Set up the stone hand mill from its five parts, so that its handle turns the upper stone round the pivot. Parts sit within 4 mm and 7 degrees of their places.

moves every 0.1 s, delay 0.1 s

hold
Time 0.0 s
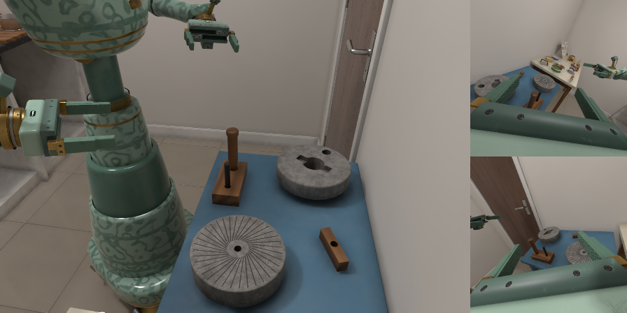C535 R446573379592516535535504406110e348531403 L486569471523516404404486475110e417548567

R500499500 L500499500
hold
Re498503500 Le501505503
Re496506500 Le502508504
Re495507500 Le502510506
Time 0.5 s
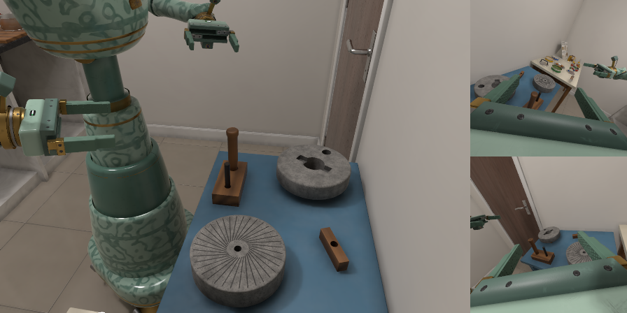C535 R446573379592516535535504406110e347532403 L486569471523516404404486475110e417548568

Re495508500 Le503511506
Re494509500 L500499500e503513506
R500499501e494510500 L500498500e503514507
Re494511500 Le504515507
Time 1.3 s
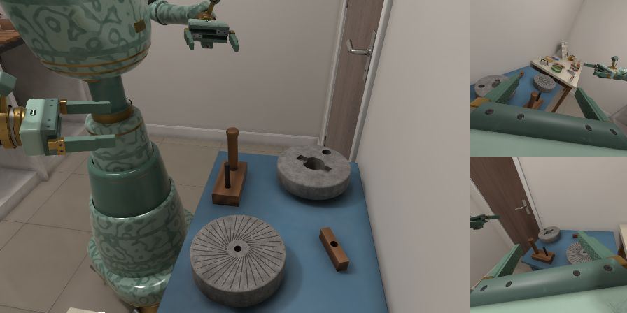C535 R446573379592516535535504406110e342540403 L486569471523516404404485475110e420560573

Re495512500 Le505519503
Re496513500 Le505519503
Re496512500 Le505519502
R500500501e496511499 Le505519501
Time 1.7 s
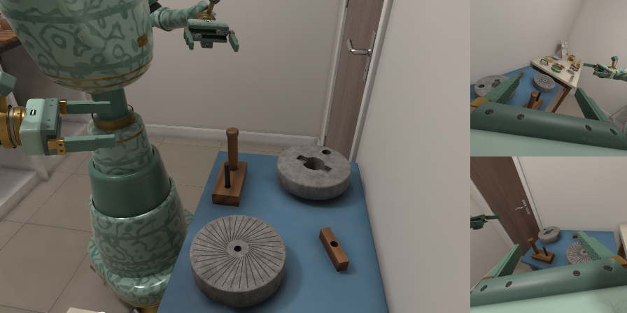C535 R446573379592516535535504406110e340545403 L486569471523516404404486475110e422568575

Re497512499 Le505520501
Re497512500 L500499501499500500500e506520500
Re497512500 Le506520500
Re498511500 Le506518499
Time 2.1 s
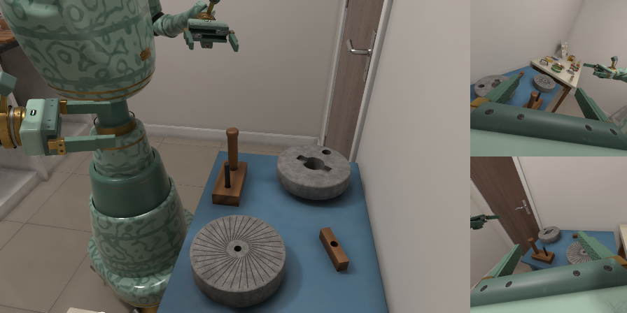C535 R446573379592516535535504406110e338550402 L486569471523516404404486475110e425577575

R500500501e499508500 Le505514498
Re499506500 L500500500e504510499
Le503508499
L500501500
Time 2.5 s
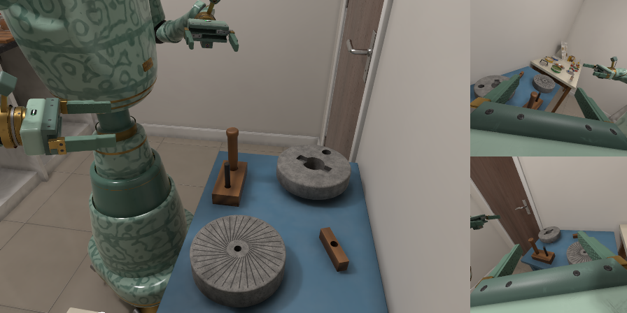C535 R446573379592516535535504406110e338554402 L486569472523516404404485475110e427583575

hold
hold
R500501500
hold
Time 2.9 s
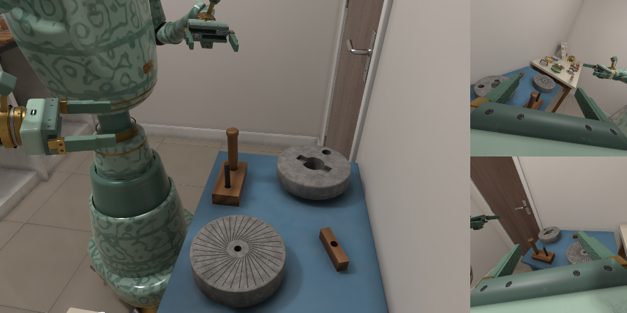C535 R446573379592515535535504406110e337554402 L486569471523516404404486475110e427584574

L500500500
hold
R500503500e501504500 L500503500e504502504
R500508500e502509501 L500508500e508504508
R500513500e503515502 L500513500e509509509
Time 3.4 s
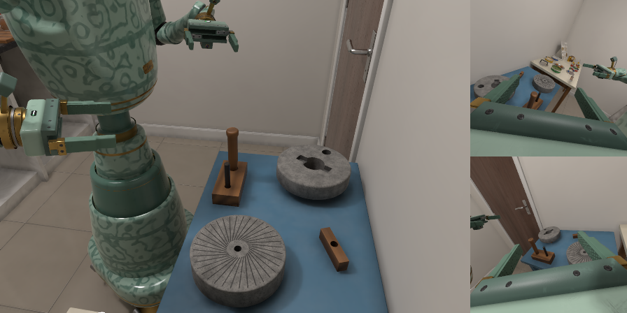C535 R446573379592515535535504406110e338555402 L486570471523516404404485475110e428585575

R501517500e503519503 L500518500e508513508
R500522500e504522503 L500523500e507516508
R500527500500500501500e505523504 L500527500e506517508
R500526500e504522503 L500525500e505517506
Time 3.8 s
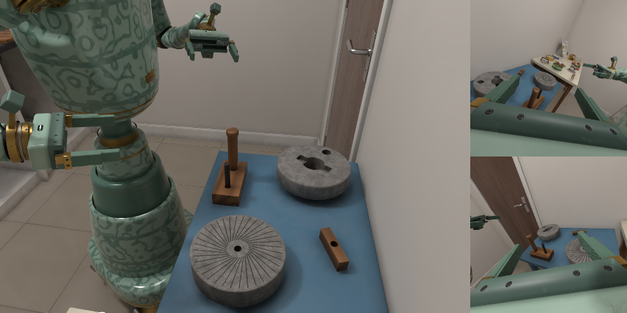C535 R446581379592515535535504406110e339562404 L486578471523516404404485475110e431590579

R500523500e504520503 L500523500e504518504
R500521500e503519503 L500521500e504519503
R500521500e503519503 L500521500500500501500e503519503
R500521500e504519503 L500521500e503519502
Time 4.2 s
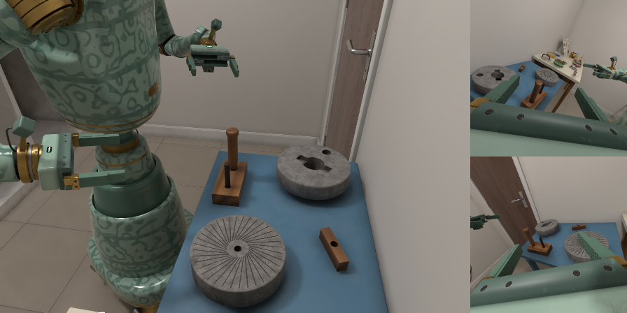C535 R446592379592516535535505406110e341571405 L486588471523516404404486475110e433598581

R500520500e504519503 L500520500e503519502
R500519500e504518503 L500519500e502519502
R500520500e504518503 L500521500e502519502
R500521500e504518503 L500521501e502519502
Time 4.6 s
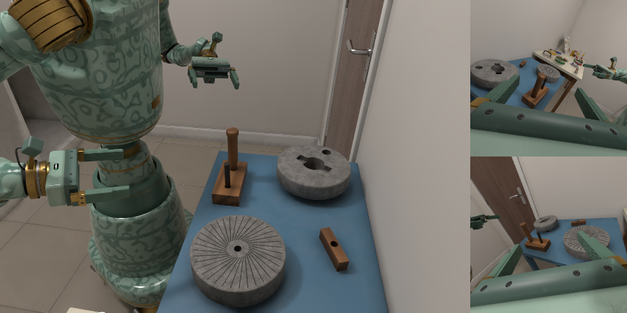C535 R446601379592516535535504406110e342580407 L486597471523516404405485475110e434606582

R500520500e504518503 L500520501e502519502
R500521500e504518504 L500520500e502519501
R500520501e504518504 L499520500e502519501
R499520500e505518504 L500521500e503519502
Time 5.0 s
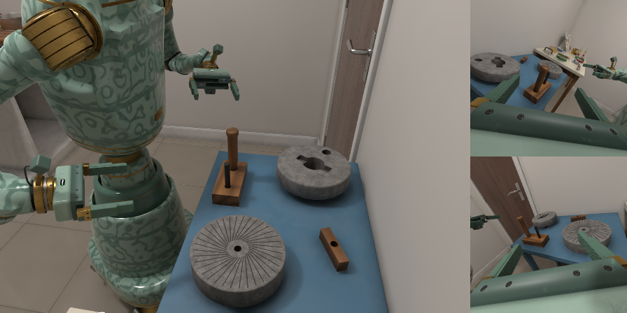C535 R446610379592516535535504406110e344587408 L486606471523516404405485475110e435614583

R499520500e505518504 L501522500e505518502
R500520500e505518504 L502523499500501501500e504519501
R500516501e505517504 L502521499500501502500e503520499
R500511500e504514504 L501515500e502519498
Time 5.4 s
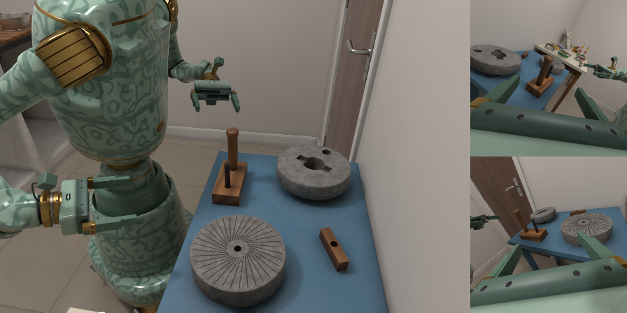C535 R446619379592516535535505406110e346595410 L487616471522516404404484475110e436623583

R499505500500500499500e503509502 L500507500e501511499
Le501503500
L500500500
hold
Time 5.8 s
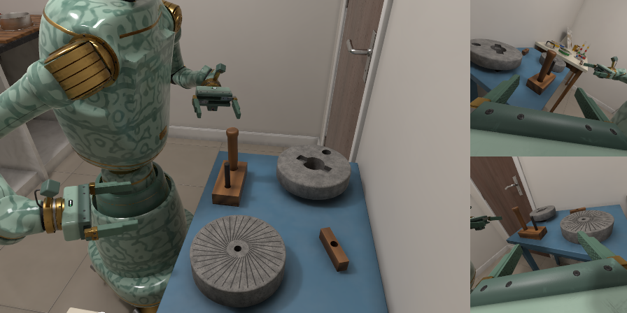C535 R446622379592516535535504406110e347599412 L487620471522516404405483475110e437628583

hold
R502500500500499500460
R508500502498498502460
R516500505495496505460
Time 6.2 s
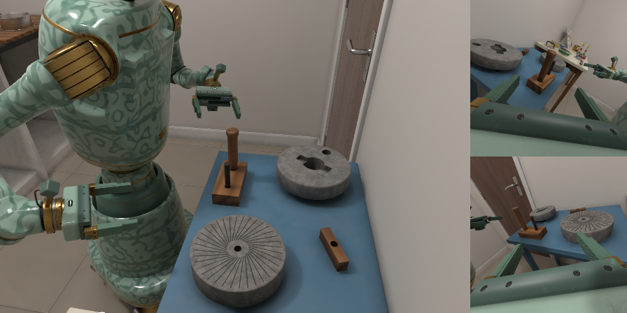C535 R446622379592515535535504406089e347599411 L487620471522516404405483475110e437627583

R526500507493493508470
R533500509492491510500
R538499511490490511500
R539499512490490511500
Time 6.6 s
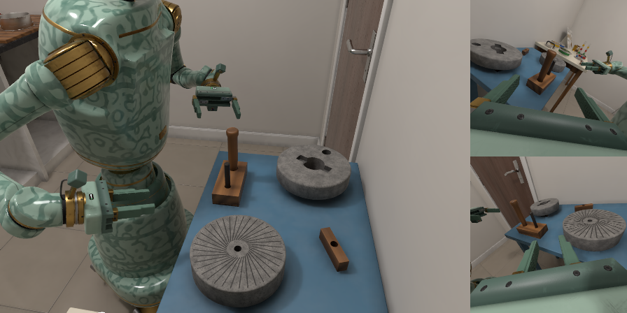C535 R456622382586528542544500410040e349598398 L487620471522516404405483475110e437627583

R538499514490491511500
R535499515489491511500
R531499517489490511500
R529499519490490511500
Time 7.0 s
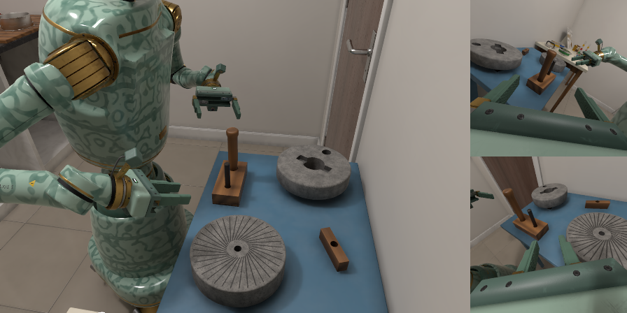C535 R473621388573549548557495418040e361592372 L487620471522517404405483475110e437628583

R527499520490490511500
R523499521490490511500
R520498523490490511500
R517498524490490511500
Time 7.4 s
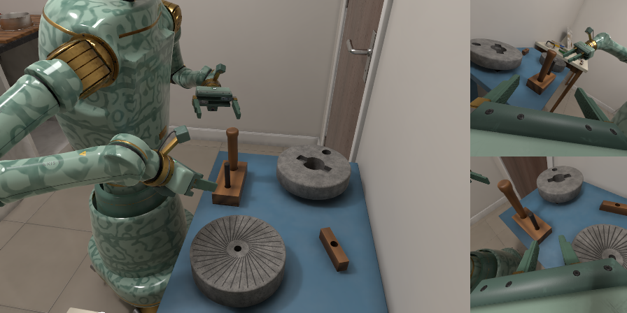C535 R484621396556567549570494429040e384581351 L487620471522517404405483475110e437628583

R514499526489490511500
R512499527490490511500
R509499527491491510500
R506499526491491509500
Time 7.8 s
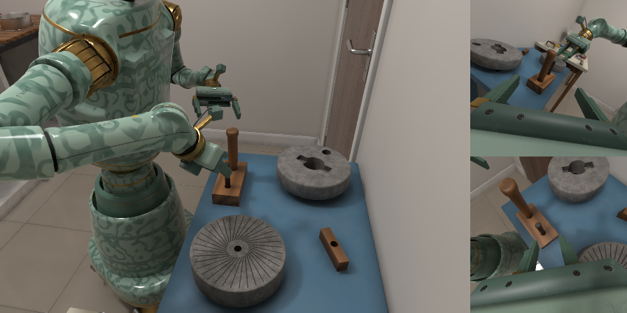C535 R491621407536582544581496441040e413561342 L487620471522517404405483475110e437628583

R502499521493493507500
R501499515496495505500
R500499508
R500499503499499501500
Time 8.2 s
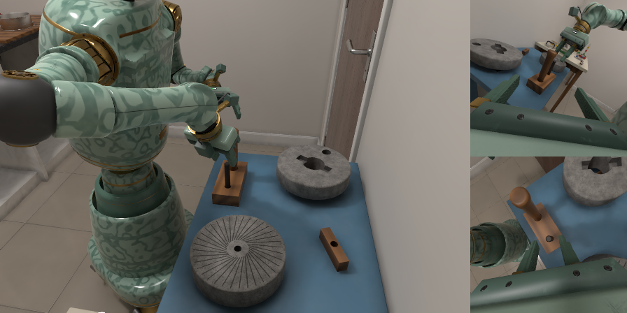C535 R493620416522590538587500450040e433547345 L487620471522516404405483475110e437628583

hold
hold
hold
R501507500501500499500
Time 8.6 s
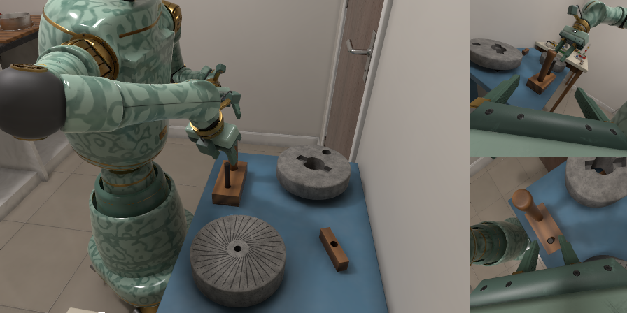C535 R493620417521590538587500451040e435546346 L487620471522516404405483475110e437627583

R502514500
R502519501
R502519504
R502516505
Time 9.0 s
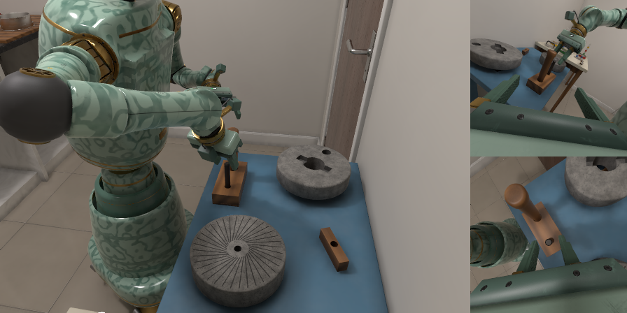C535 R494626417522590538587500451040e437548346 L487620471522517404405483475110e437627583

R502512503
R501506501
hold
R499500501
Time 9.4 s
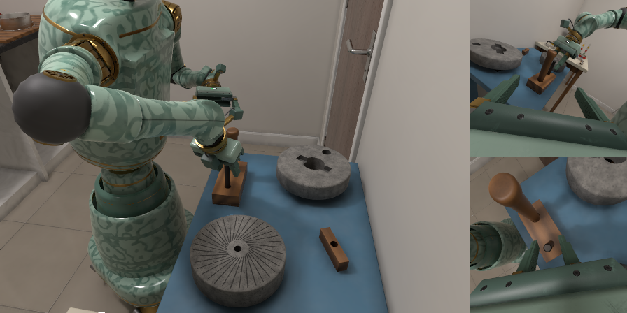C535 R494631418522590538587500451040e441549347 L487620471522517404405483475110e437628583

hold
hold
R500499500500500500460
hold
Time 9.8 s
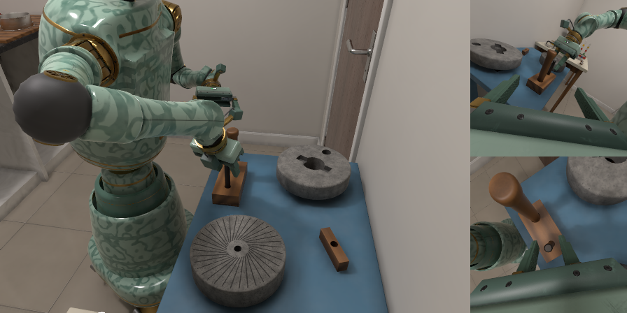C535 R494631418522590538587500451040e442549347 L487620471522517404405483475110e437627583

hold
hold
R499498500
R499491499
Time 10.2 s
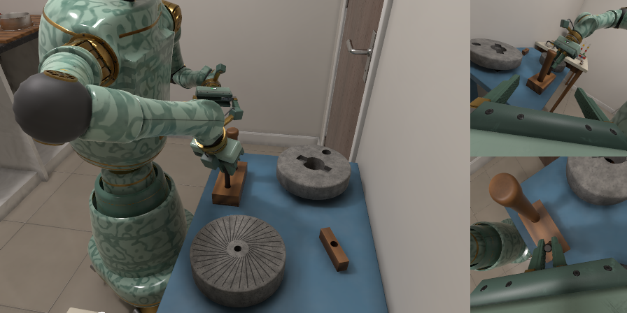C535 R494631418522590538587500451013e442549347 L487620471522517404405483475110e437627583

R500482499
R500476500500501499500
R500473500500503500500
R500474496500509500500e486498497
